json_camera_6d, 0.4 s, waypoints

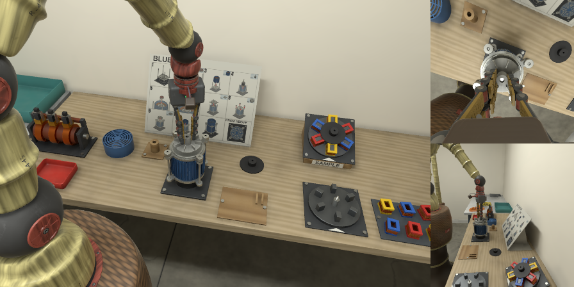R -83 -28 949, -4 74 67, 97 -12 20, 21. Base. Camera 1614, 4 -75 -66
{"arm": {"position": [-0.083, -0.028, 0.949], "rotation": [-0.227, -0.657, 0.719, 0.973, -0.121, 0.197], "gripper": 0.021}, "base": [0.000, 0.000, 0.000]}

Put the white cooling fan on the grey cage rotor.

{"arm": {"position": [-0.084, -0.019, 0.955], "rotation": [-0.227, -0.658, 0.718, 0.973, -0.122, 0.195], "gripper": 0.011}, "base": [0.000, 0.000, 0.000]}
